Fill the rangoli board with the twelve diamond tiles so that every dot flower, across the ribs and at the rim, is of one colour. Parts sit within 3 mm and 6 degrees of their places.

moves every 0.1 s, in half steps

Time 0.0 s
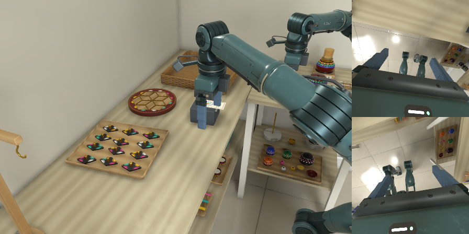C534 R594620477500600501544500590110e659578514 L516605412499600500544500590110e556564350

hold
R500496500 L500496500
R500484500e500484500 L500484500e500484500
R500468500e500466500 L500466500e500466500
R500454500e500456500 L500454500e500456500
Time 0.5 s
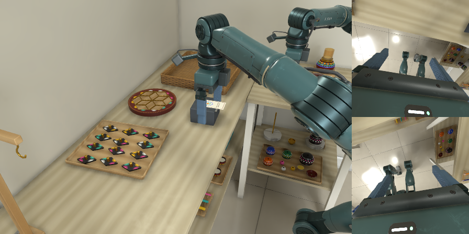C534 R594615477500600501544500590110e659574514 L516599412499600500544500590110e556561350

R500446500e500454498 L500448500e501456504
R500454500e500458498 L500454500e500458502
R500458500e500460500 L500458500e500458500
R500460500e500460500 L500458500e500458500
R500460500e500458500 L500460500e500458500
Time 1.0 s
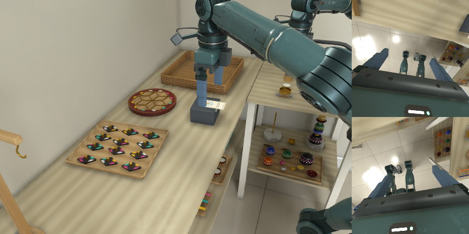C534 R594602477500600500544500590110e659562514 L516587412499600500544500590110e556549351

R500460500e500458500 L500460500e500460500
R500462500e500460500 L500464500e500460498
R500472500e500464502 L500472500e497462495
R500488500e500480502 Le497478497
hold
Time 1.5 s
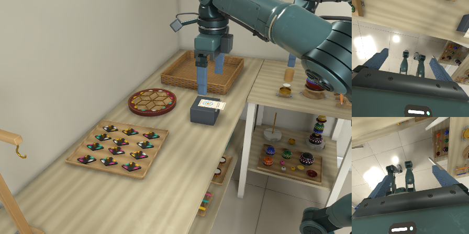C534 R595595477500600501544500590110e659553514 L516580412499600500544500590110e555539350

hold
hold
hold
L500498500
R500500500 B501499504
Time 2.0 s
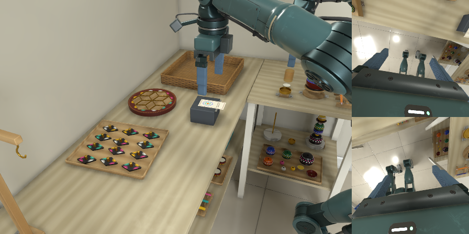C534 R594595477500600500544500590110e659553514 L516580412499600500544500590110e556539350

B503496513
B505492523
B508489532
B510486541
B512483550
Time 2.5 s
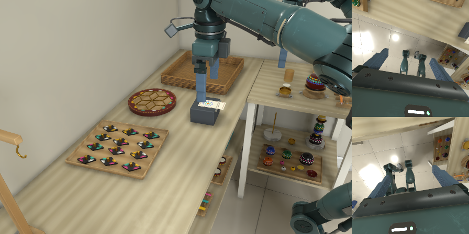C534 R583595477500600501533500594110e646553520 L513580403499600500533500594110e559539347

B514481557
B516479563
B518477569
B519476573
B519475576
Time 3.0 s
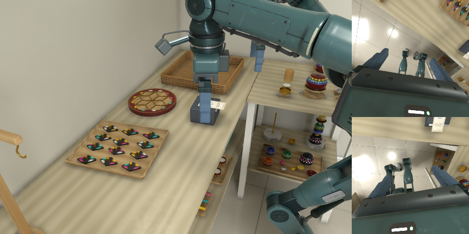C534 R559595472500600500508500600110e610553529 L510580383499600500507500600110e568539340

B520475579
B520475579
B520474579
B519475577
B519476575
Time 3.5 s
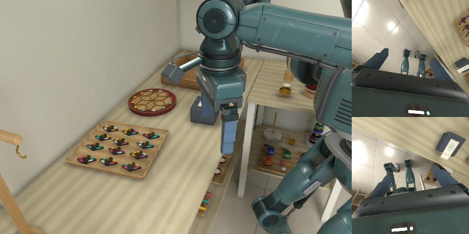C534 R534595459500600500478500598110e565553528 L514580359499600500477500597110e582539336

B518477570
B516478565
B514481559
B513483552
B511485543
